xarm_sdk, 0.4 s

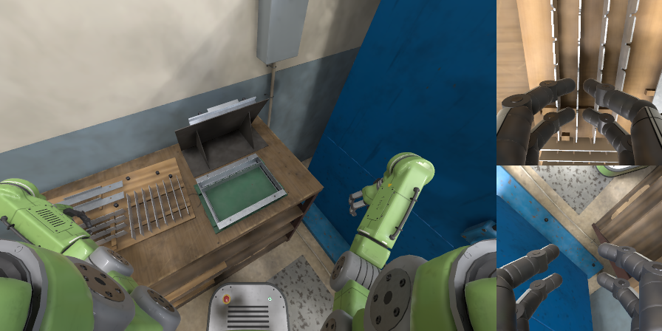R 384 -409 107, 0 0 -100, 22 97 0, 40, tips 18 -28 146, 18 28 147, -18 28 147, -18 -28 147. L 313 581 87, 0 -1 -100, 90 44 0, 7, tips 18 11 146, 18 -12 146, -18 -12 146, -18 12 146. Base. Head 0 53. Camera 97 10 761, 60 0 -80, 0 -100 1
right.set_servo_cartesian([384.3, -409.5, 107.3, -180.0, -0.2, 167.1])
right.set_gripper_position(269)
right.move_thumb(18.4, -28.1, 146.4)
right.move_index(18.4, 27.9, 146.7)
right.move_middle(-18.4, 27.9, 146.7)
right.move_ring(-18.4, -27.9, 146.8)
left.set_servo_cartesian([313.0, 581.3, 87.5, -179.9, 0.5, 116.4])
left.set_gripper_position(48)
left.move_thumb(18.4, 11.2, 146.1)
left.move_index(18.4, -12.0, 146.3)
left.move_middle(-18.4, -11.8, 146.4)
left.move_ring(-18.4, 11.8, 146.2)
base.move(0.0, 0.0, 0.0)
head.move(0.0, 53.5)

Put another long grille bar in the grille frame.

right.set_servo_cartesian([384.3, -409.5, 107.3, -179.9, -0.2, 167.1])
right.set_gripper_position(271)
right.move_thumb(18.4, -28.3, 146.4)
right.move_index(18.4, 28.2, 146.8)
right.move_middle(-18.4, 28.2, 146.8)
right.move_ring(-18.4, -28.3, 146.8)
left.set_servo_cartesian([302.1, 601.4, 79.6, -180.1, 0.0, 116.5])
left.move_thumb(18.4, 11.3, 145.9)
left.move_index(18.4, -12.1, 146.2)
left.move_middle(-18.4, -11.9, 146.4)
left.move_ring(-18.4, 11.3, 146.2)
